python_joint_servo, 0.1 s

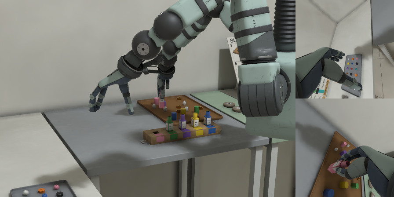R joints 129 10 -1 91 36 -11 40, 559 -398 891, 0 0 -100, 43 -90 0, 15, tips 12 25 104, 20 53 106, 5 53 105, -9 35 49. L joints 170 -13 -36 129 -34 -11 -11, 433 288 1053, 0 0 -100, -100 0 0, 81, tips 13 10 103, 18 -89 104, 3 -89 105, -11 -90 102. Torso joints 680. Base. Camera -109 1373 1444, 36 -89 -29, -92 -38 0
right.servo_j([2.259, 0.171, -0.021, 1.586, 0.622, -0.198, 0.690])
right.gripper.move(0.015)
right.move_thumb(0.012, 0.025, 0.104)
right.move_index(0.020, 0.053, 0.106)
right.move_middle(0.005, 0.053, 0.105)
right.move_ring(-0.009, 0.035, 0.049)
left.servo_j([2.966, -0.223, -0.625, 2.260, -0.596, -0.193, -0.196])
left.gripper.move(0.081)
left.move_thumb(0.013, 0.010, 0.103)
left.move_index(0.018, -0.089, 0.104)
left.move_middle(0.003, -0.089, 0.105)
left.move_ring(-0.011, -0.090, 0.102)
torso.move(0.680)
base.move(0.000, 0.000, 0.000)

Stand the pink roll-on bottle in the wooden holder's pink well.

right.servo_j([2.293, 0.153, -0.006, 1.627, 0.630, -0.197, 0.697])
right.gripper.move(0.000)
right.move_thumb(0.014, 0.040, 0.100)
right.move_index(0.019, 0.045, 0.103)
right.move_middle(0.005, 0.046, 0.102)
right.move_ring(-0.009, 0.035, 0.048)
left.servo_j([2.967, -0.223, -0.626, 2.260, -0.596, -0.192, -0.197])
